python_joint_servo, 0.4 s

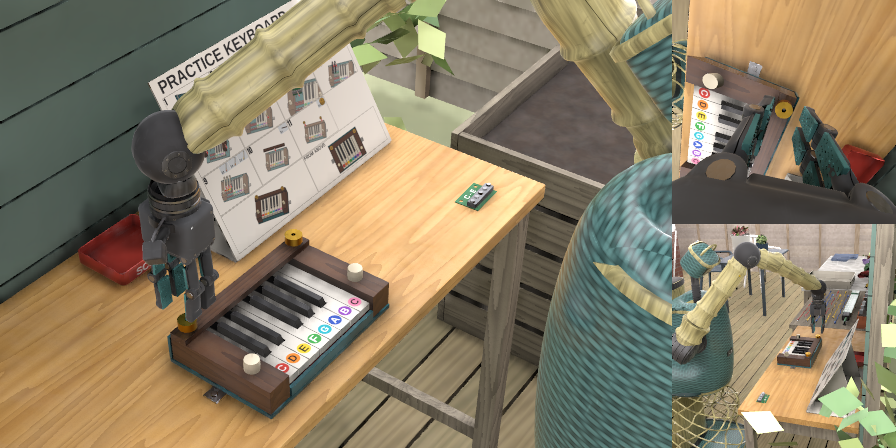R joints 146 -14 47 91 -19 -57 143, 605 278 115, 0 0 -100, 100 8 0, 36. Torso joints 429. Camera -189 1017 1049, 47 -64 -61, -80 -59 0
arm.servo_j([2.554, -0.240, 0.825, 1.597, -0.326, -0.997, 2.491])
arm.gripper.move(0.036)
torso.move(0.429)

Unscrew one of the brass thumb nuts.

arm.servo_j([2.520, -0.230, 0.849, 1.592, -0.374, -1.006, 2.530])
torso.move(0.430)
